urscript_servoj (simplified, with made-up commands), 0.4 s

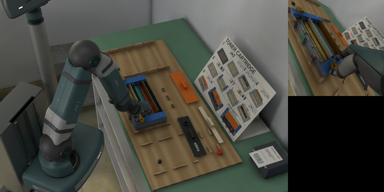R joints -70 24 138 -19 2, 196 413 82, -1 2 -100, 37 93 1, 10, tips 12 29 124, 18 64 125, 6 45 71. Torso joints 674. Base. Camera 675 -641 1386, -29 65 -71, 92 40 0
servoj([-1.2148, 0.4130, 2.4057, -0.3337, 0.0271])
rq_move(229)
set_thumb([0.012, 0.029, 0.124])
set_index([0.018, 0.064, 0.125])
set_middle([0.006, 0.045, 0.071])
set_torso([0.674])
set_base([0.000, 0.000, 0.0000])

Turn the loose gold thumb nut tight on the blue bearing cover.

servoj([-1.2148, 0.4117, 2.4066, -0.3331, 0.0276])
rq_move(211)
set_thumb([0.013, 0.025, 0.124])
set_index([0.015, 0.069, 0.125])
